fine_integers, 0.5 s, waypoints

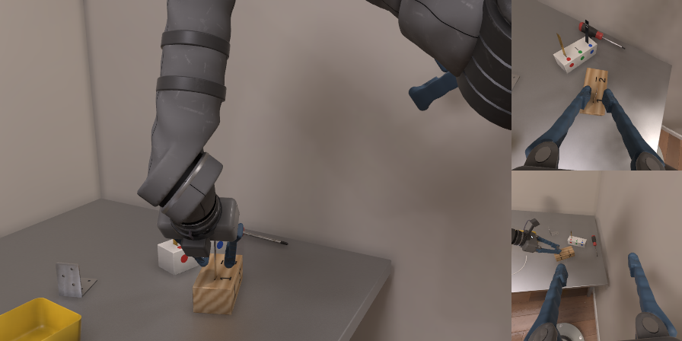R 376 248 356, 48 70 -53, 88 -39 28, 124. L 326 560 88, 71 -1 -71, -1 -100 0, 24. Camera -380 412 431, 95 12 -28, 12 -99 0
37575,24810,35633,-19932,-15283,-13265,12400,32593,55970,8751,28976,-80,11997,2408

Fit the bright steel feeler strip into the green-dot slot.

37583,24792,35625,-19932,-15278,-13256,12400,32662,55928,8636,29023,94,12089,8
